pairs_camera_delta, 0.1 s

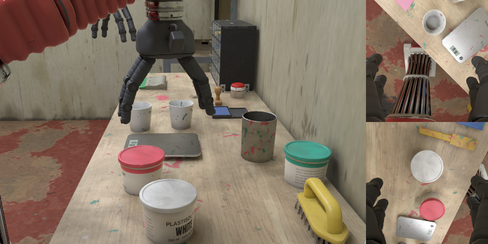R -28 -23 616, 1 94 33, -96 10 -27, 126, tips 19 -73 147, 18 73 147, -18 73 147, -18 -73 147. L -212 -263 1091, 0 94 34, 73 23 -65, 126, tips 18 74 147, 18 -74 147, -18 -74 147, -18 74 147. Camera 436, 0 -94 -34

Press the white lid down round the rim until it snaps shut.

R: position x=+0 y=-2 z=-1 rotation rx=+0.0 ry=+0.0 rz=+0.1 thumb thumb_x=+0 thumb_y=-1 thumb_z=+0 index index_x=+0 index_y=+0 index_z=+0 middle middle_x=+0 middle_y=+0 middle_z=+0 ring ring_x=+0 ring_y=+0 ring_z=+0 | L: position x=+0 y=+0 z=+0
